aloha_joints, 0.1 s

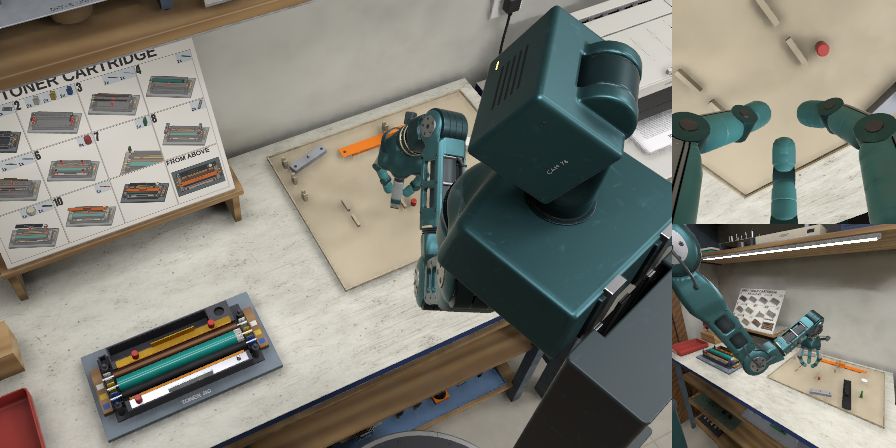R joints 44 23 98 31 -92 139, 442 -274 86, 1 1 -100, -99 -11 -1, 24, tips 0 -20 153, 17 10 153, -17 10 152. Torso joints 660. Base. Camera -147 478 1252, 42 -42 -80, -68 -73 3
[0.776, 0.394, 1.716, 0.533, -1.614, 2.422, 0.16, 0.000, -0.020, 0.153, 0.017, 0.010, 0.153, -0.017, 0.010, 0.152, 0.660, 0.000, 0.000, 0.000]

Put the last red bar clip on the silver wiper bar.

[0.839, 0.438, 1.562, 0.510, -1.501, 2.389, 0.16, 0.000, -0.020, 0.153, 0.018, 0.010, 0.153, -0.018, 0.010, 0.153, 0.660, 0.000, 0.000, 0.000]
